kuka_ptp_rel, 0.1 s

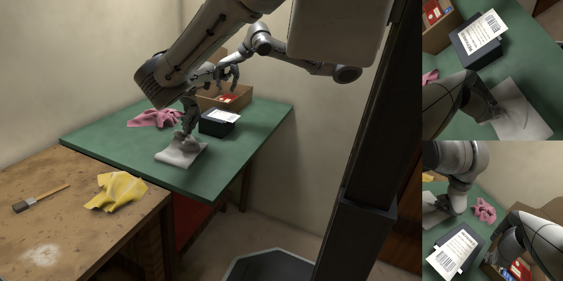R joints -10 35 -22 135 12 -76 28, 434 -283 972, -1 0 -100, 99 16 -1, 17, tips 15 28 134, 17 74 136, 7 47 80, -11 43 71. L joints 47 5 -77 79 46 -85 -4, 479 -60 851, -5 64 -77, -6 77 64, 0, tips 17 -38 134, 18 -53 135, 7 -48 68, -11 -46 60. Torso joints 914. Base. Camera -27 700 1350, 41 -77 -50, -88 -48 3

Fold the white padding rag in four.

R: GRIP(16.6)
L: PTP_REL {A1 0.06, A2 -0.28, A3 -0.16, A4 -0.43, A5 -0.05, A6 -0.03, A7 0.03}
